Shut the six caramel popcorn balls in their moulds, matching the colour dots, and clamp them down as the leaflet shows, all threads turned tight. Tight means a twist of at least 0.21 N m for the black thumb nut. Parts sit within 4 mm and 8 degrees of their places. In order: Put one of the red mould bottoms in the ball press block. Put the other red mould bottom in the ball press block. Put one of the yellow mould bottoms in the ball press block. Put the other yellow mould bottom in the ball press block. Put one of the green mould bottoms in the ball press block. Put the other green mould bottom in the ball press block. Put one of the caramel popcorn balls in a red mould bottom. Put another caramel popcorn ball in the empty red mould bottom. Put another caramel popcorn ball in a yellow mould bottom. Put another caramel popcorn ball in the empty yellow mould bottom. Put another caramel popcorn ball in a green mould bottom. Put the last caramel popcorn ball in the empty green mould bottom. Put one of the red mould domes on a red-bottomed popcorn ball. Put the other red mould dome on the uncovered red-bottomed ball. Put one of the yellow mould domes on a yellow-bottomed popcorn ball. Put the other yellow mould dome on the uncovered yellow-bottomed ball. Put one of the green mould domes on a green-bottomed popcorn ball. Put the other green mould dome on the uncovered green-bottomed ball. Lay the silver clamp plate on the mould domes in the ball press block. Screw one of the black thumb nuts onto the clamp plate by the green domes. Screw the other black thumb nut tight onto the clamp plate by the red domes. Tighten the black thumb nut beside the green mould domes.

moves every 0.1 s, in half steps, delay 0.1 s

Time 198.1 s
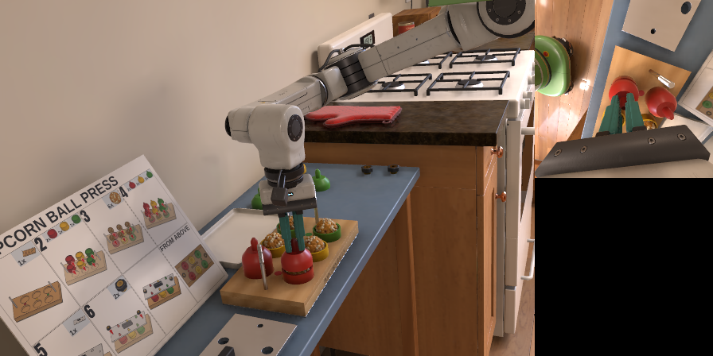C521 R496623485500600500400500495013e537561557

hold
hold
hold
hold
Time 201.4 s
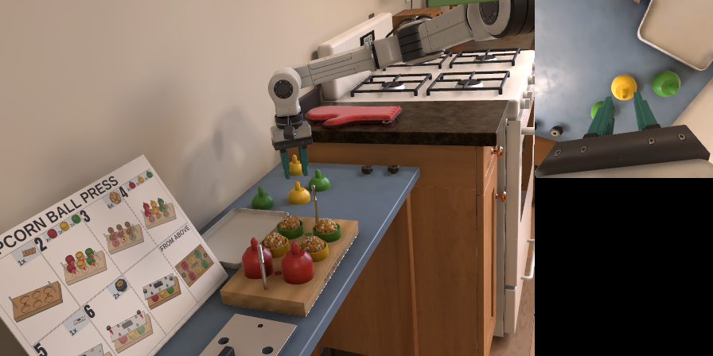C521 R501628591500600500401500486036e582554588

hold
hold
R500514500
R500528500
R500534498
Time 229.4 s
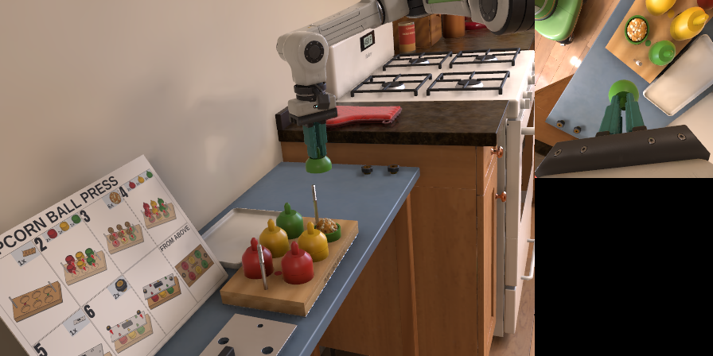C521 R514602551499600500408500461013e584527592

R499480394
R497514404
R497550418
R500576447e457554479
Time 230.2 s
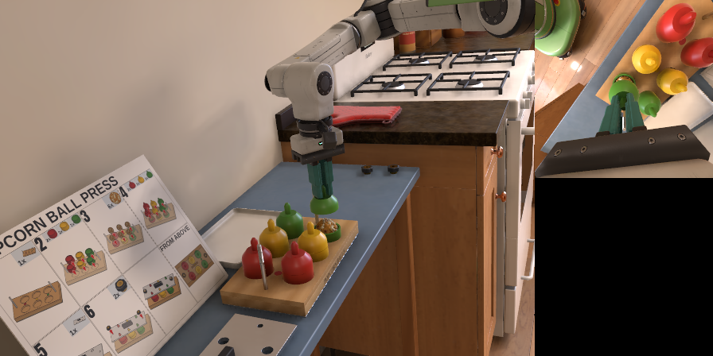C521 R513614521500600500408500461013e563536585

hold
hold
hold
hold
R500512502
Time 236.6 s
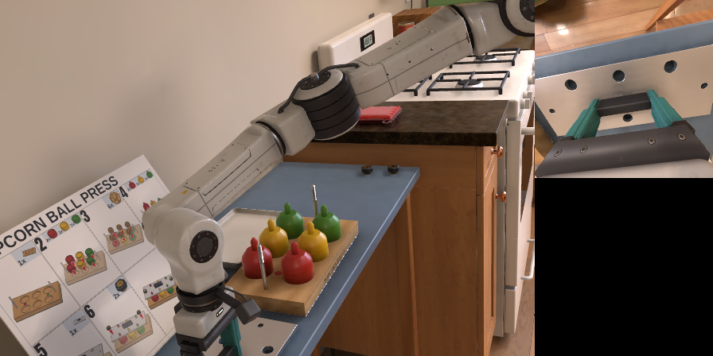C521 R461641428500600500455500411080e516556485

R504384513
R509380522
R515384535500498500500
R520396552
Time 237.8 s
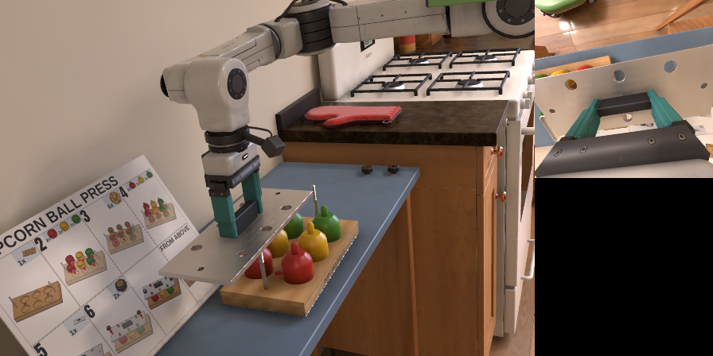C521 R477596466500600500457500410080e518531538

R543500606
R544504604
R542512602
R539526598
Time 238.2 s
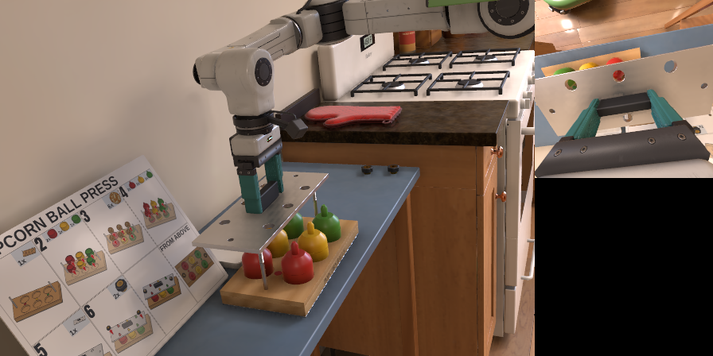C521 R487598488500600500457500410080e530530559

R535536585500498500500
R525534559
R515526533
R508512515
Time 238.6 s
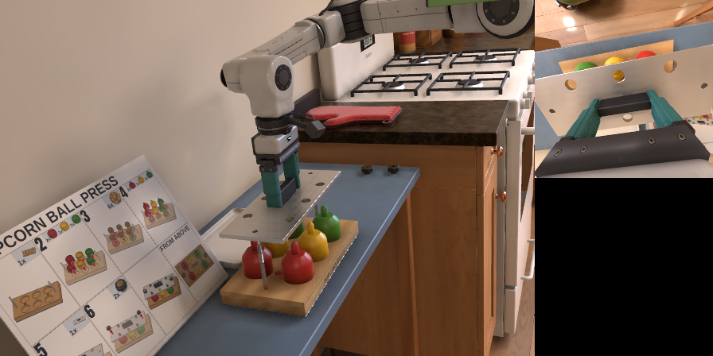C521 R494606506500600500458500409080e543534572

R503500507
hold
hold
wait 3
R498504500
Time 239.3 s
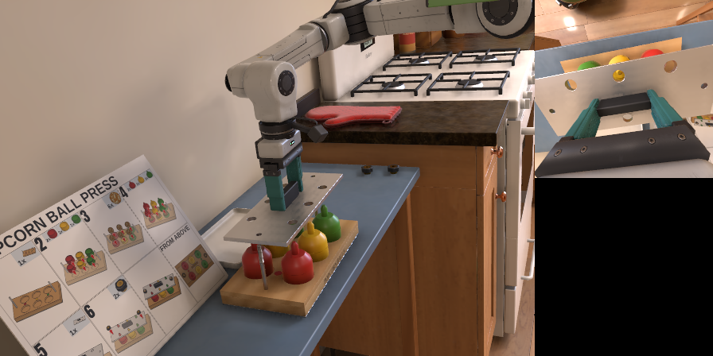C521 R495608508500600500458500409080e544535573

R496514499500502498500e497516495
R498518500
R500518498
R500518500
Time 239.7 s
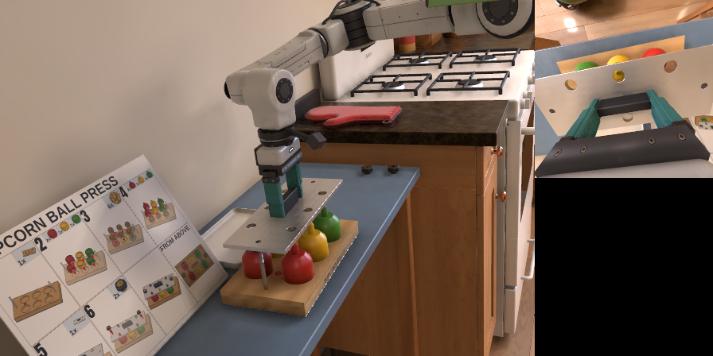C521 R494612508501600500457500410080e544537572

R500518500
R500516500
R502516498
R502516500
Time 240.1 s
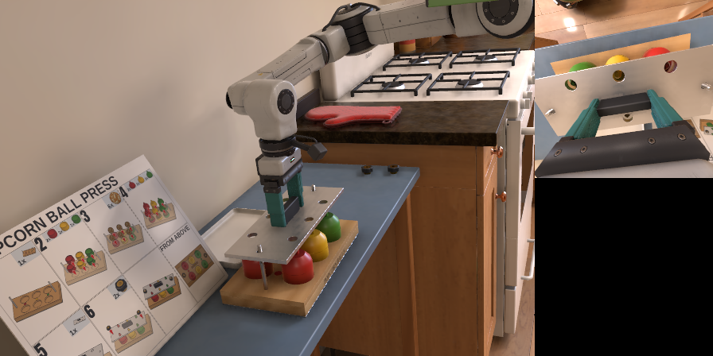C521 R494617508501600500457500410080e544540572

R502518500
R500516500
R500512500
hold
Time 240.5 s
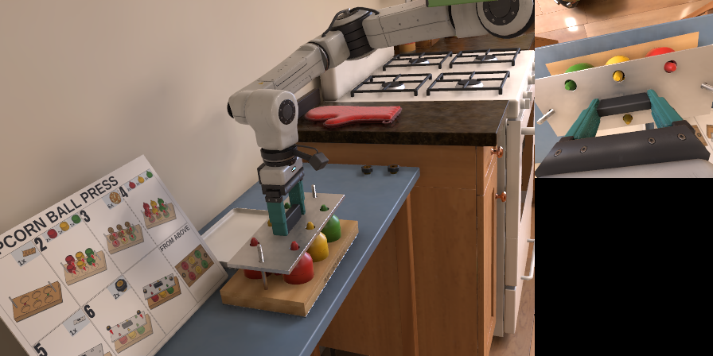C521 R494621508502600502457502410080e543542571

hold
R500502498
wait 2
R500496500498500502500
R502492500500500500500
R502492500500498500500
hold
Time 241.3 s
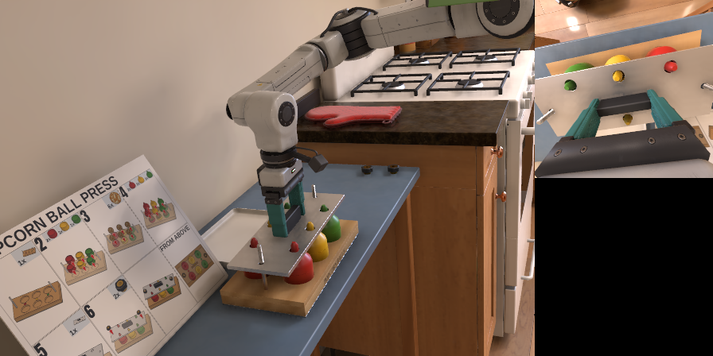C521 R494621508502600503457503410080e542542570

R500492500500498500500
hold
hold
hold
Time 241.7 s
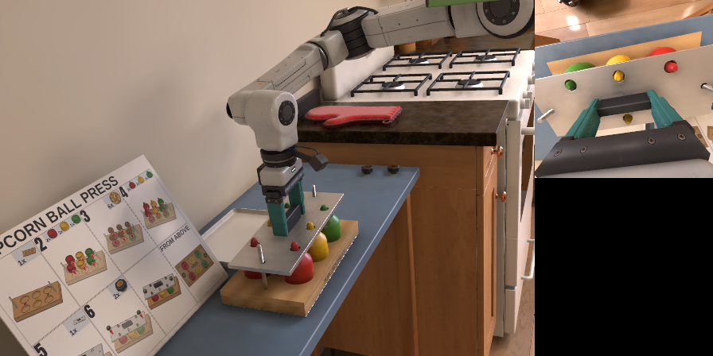C521 R494621508502600503458503409080e542542570

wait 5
R500496498
hold
R500496498498502500500
R500498500
R500500500498500502500
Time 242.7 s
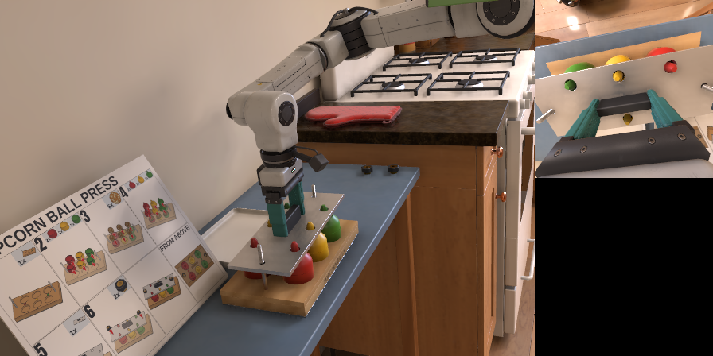C521 R494621508502600502457503410080e542542570

R500500500497500504500
R502498500498500502500
hold
hold
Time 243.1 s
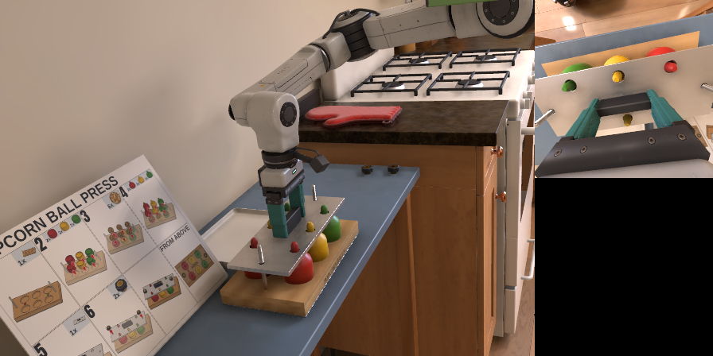C521 R494622508500600500457500410080e544543571

R500500502500500500512
hold
hold
hold
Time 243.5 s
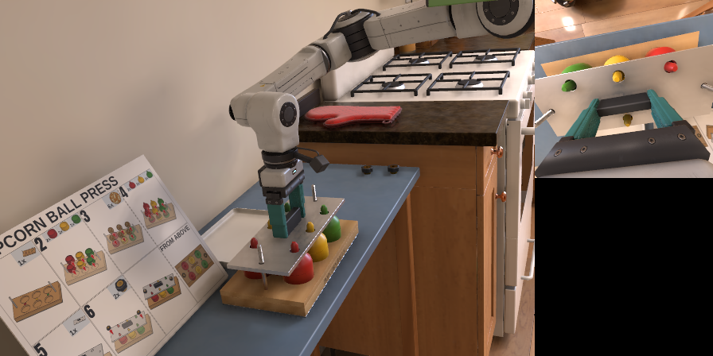C521 R494622508500600500457500410080e544543571

hold
hold
R502496498
R502470500
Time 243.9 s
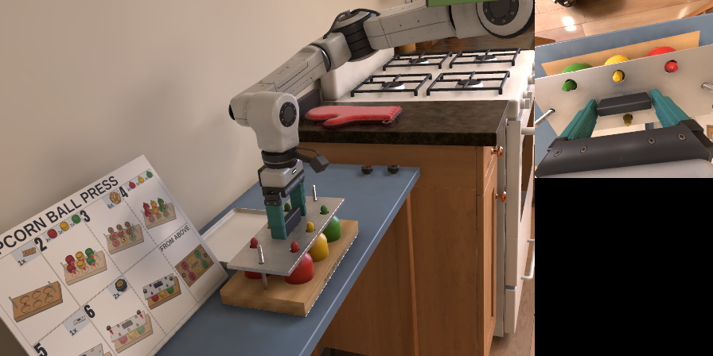C521 R494622508500600500457500410092e544543571

R502440502500500500462
R503414507500508500500
R506400513500516500500e517450521
R513398531500522500500
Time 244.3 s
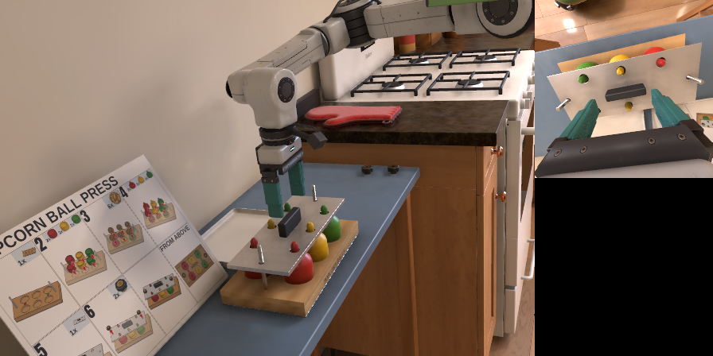C521 R495608509500600500454500411091e544536573

R525408547500524500500
R535432569500524500500
R541460586500522498500
R545490597500522498500
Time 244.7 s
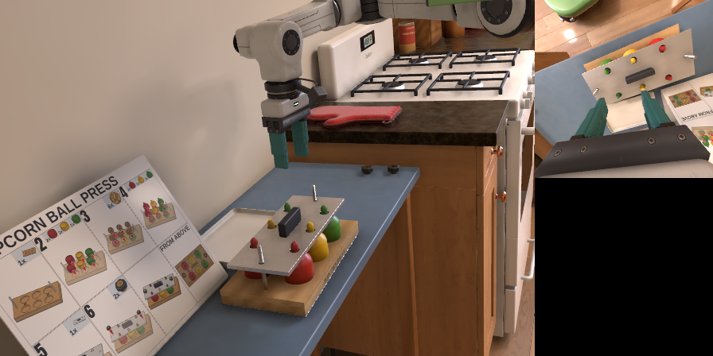C521 R501591521500600500439500421056e554526580

R547512597500524500500
R545528595500524500500
R544538592500522500500
R544544592500522500500
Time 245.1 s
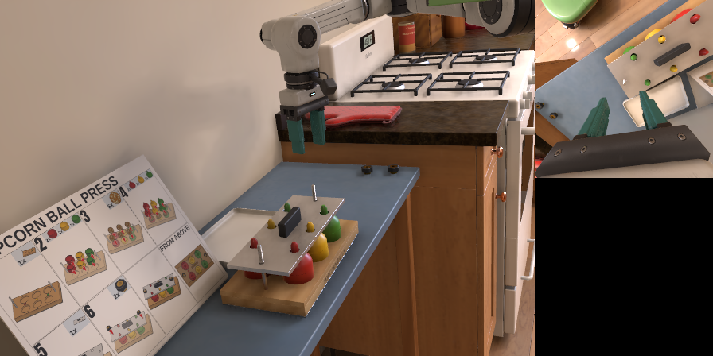C521 R511594541500600500426500432054e574526590

R546542593500524500500e586526518
R546542593500524498500e583526514
R544544592500524500500e580522509
R544544592502524500500e572522504
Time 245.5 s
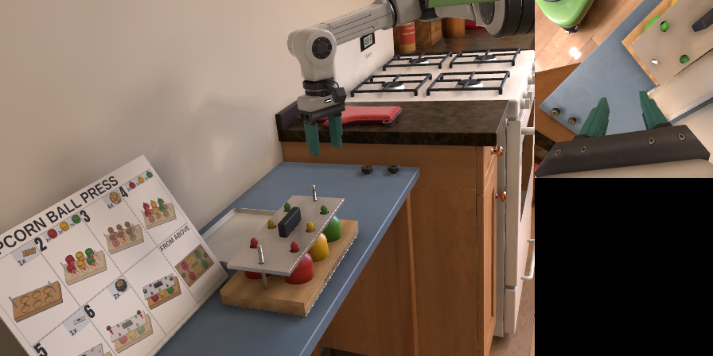C521 R520604561500600499416500446054e593531594

R544544592502522500500
R544542592500522500500
R544544592500524500500
R544542590500524500500
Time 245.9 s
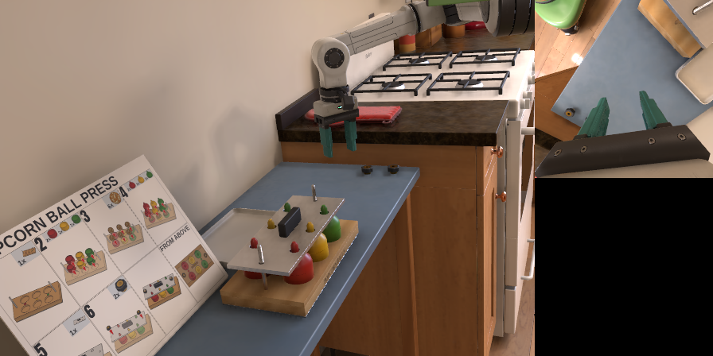C521 R530613581500600500408500461054e608536594

R544542590502522500500
R544542592502522500500
R544544592500524500500
R544546590500524500500
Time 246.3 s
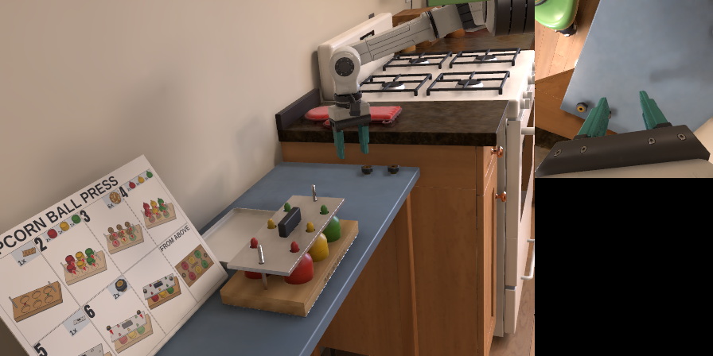C521 R540623600500600500402500478054e618540592

R542548588502522500500e518534491
R538548577502520500500
R532546566500516500500
R522532542500510500500
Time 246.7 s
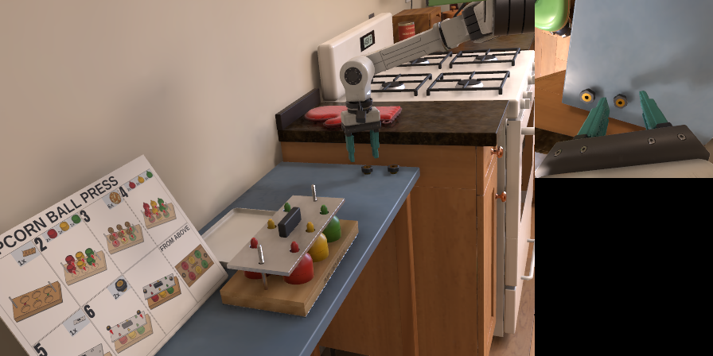C521 R548633618500600500400500494054e622547591

R509518520
R503506507
hold
hold
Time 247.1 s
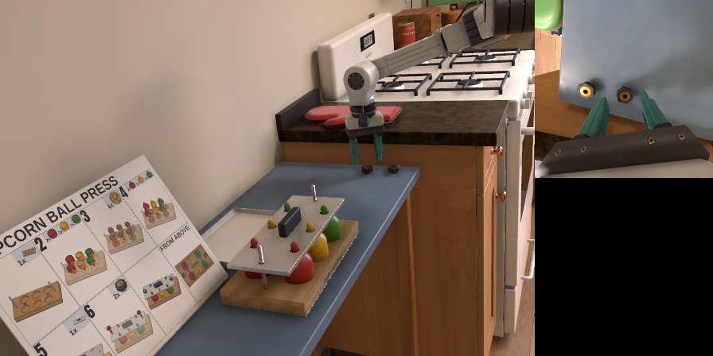C521 R550637622500600500400500497054e621550590

hold
hold
R496512497
R494526497
R496530497
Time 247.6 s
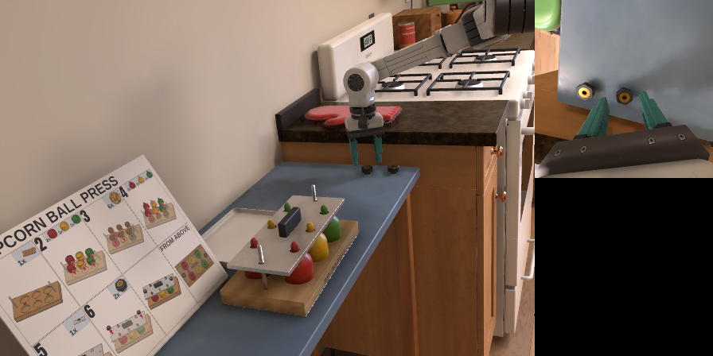C521 R550639622500600500400500497054e621550590

R500526500502500500460
R500518500502500500460
R500512500500500500460
R500506500
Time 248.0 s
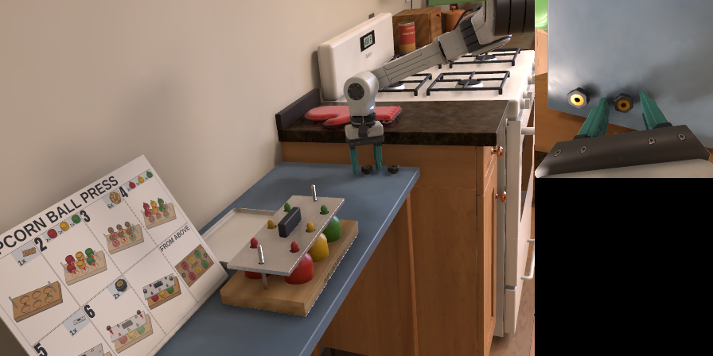C521 R550644622500600500400500497054e619553589

hold
R500500498500500500460
R500500498500500500462
hold
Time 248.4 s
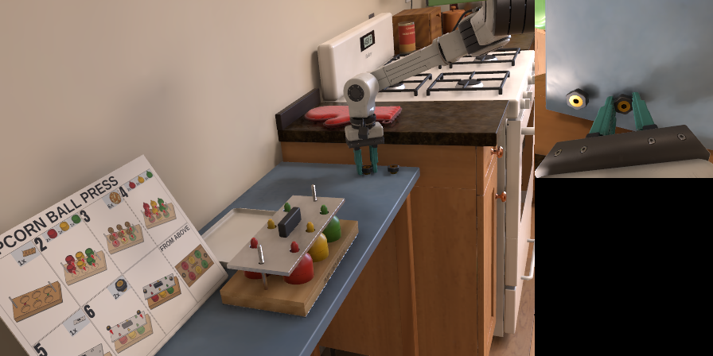C521 R550644622500600500400500497031e619554589

hold
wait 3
R499470496
R494444485500498500500
R478438458500478500500
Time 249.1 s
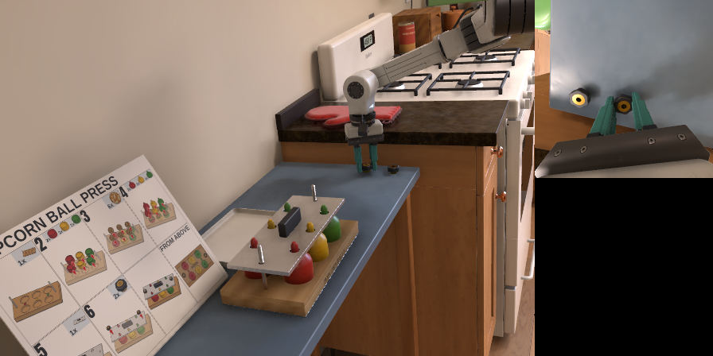C521 R549640621500600500400500496030e620553589

R465450427500458500500
R458458410500448498500e487476508
R457462406498444498500
R455462405498444500500
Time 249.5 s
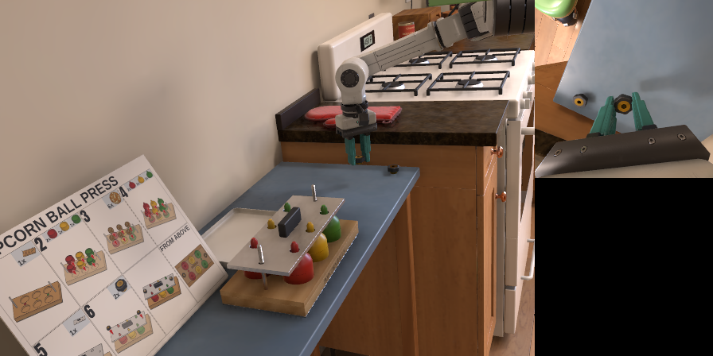C521 R542630605500600501406500466030e620545591

R455462405500444500500
R455462405500444500500
R455464405498444500500
R457462406498444500500e447486503
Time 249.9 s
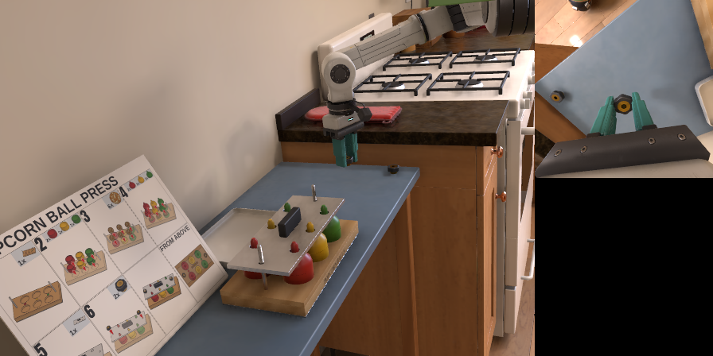C521 R532622585500600501428501431030e612540593

R455462405500444500500
R455464405500446500500
R457464406500446500500
R457464406500444500500
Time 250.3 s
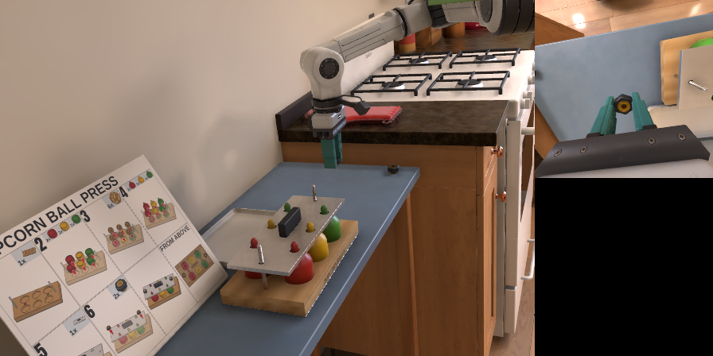C521 R522614565500600501462500408030e599536594

R455468405500444500500
R456476408498448500500
R459486414498454500500e422506479
R472500439500470500500e442508482
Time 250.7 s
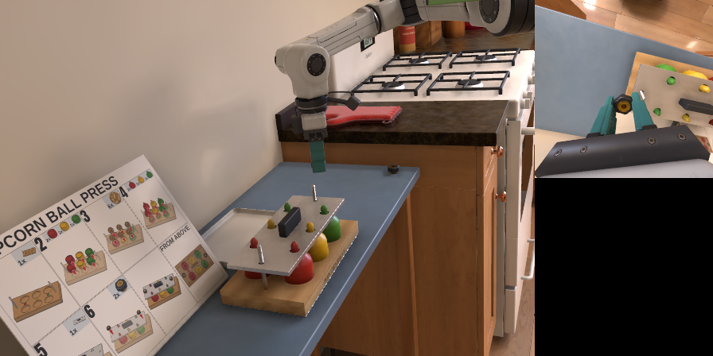C521 R513608545500600500501500400030e581532592

R484510463500488500500e465510488
R492508485
hold
R500500500500500500500
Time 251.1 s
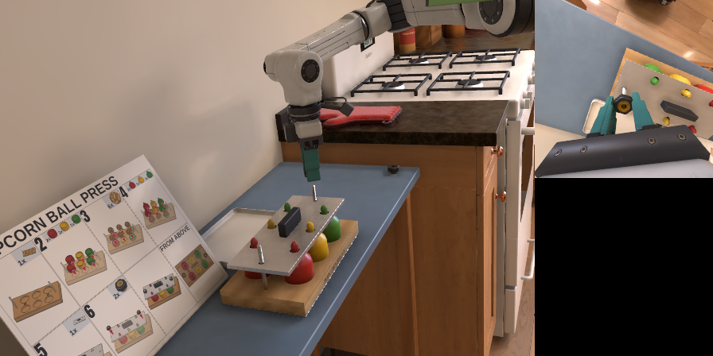C521 R509610538500600500511500401030e572534589

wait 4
R502510500
R502520500
R500524500
R498522500
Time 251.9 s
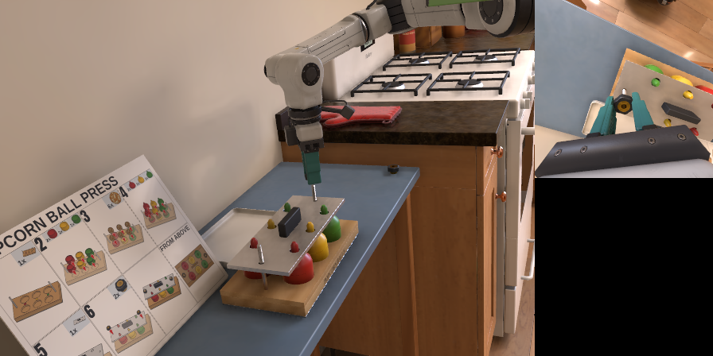C521 R509612538500600500511500401030e572535589

R500524500
R502524500
R500522500
R500522500
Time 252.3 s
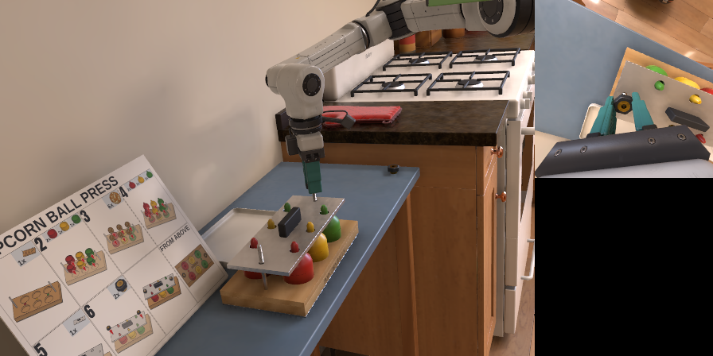C521 R509617538500600500511500401030e572538588

R500520500
R502516498
hold
R502504500
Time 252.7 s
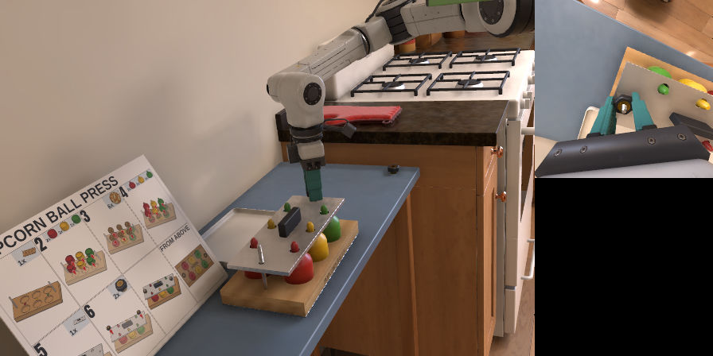C521 R509621538500600500511500401030e571540588

hold
hold
R502504500500544500500
R502504500500588500500e508524499
R500504500500608500500
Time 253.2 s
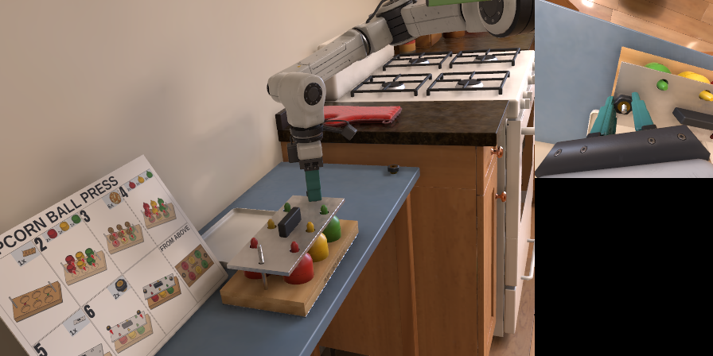C521 R509621538500600500489500401029e572541588

R500504500500610500500
R500504502500610500500e511530498
R502504502500612500500
R502504502500612500500
